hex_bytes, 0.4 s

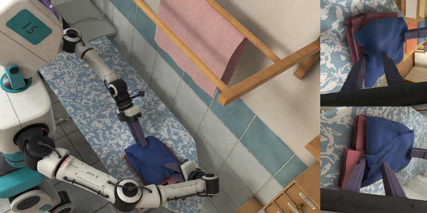R 228 1289 625, -41 74 53, -45 -68 59, 38. L 104 1289 746, 46 66 -59, 41 -75 -52, 38. Base. Camera 1361, 12 80 59, 99 -14 0

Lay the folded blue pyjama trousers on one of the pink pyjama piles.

7FE7E77C1800800800A678057F37B7800800800A69800800800
